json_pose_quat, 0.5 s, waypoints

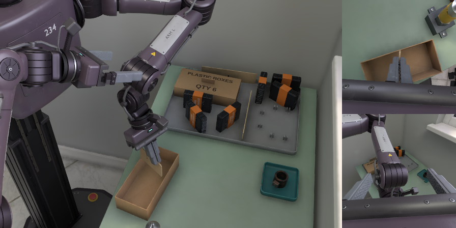R 328 63 478, 29 86 -42, 96 -26 13, 110. L 387 97 142, 37 -8 -93, -21 -98 0, 2. Base. Camera 832 -454 1052, -40 57 -72, 82 58 0
{"right": {"position": [0.328, 0.063, 0.478], "rotation": [0.282, -0.647, -0.541, -0.458], "gripper": 0.110}, "left": {"position": [0.387, 0.097, 0.142], "rotation": [0.020, 0.976, -0.106, 0.191], "gripper": 0.002}, "base": [0.000, 0.000, 0.000]}

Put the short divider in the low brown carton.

{"left": {"position": [0.381, 0.081, 0.132], "rotation": [0.015, 0.978, -0.085, 0.191], "gripper": 0.003}, "base": [0.001, 0.000, 0.000]}
